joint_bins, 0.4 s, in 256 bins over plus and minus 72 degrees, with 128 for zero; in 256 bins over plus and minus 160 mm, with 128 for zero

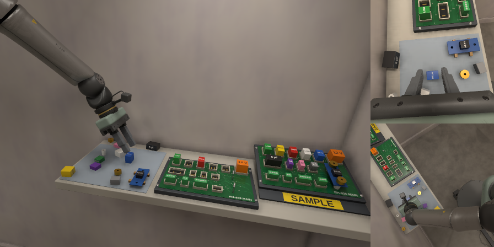R joints -39 36 -23 103 -26 36 91, 594 107 59, 32 -38 -87, -76 -65 0, 37. Torso joints 510. Base. Camera 323 -486 401, 61 70 -37, 77 -63 6

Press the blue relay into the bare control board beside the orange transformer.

127 134 127 129 128 122 131 85 128 128 128 128
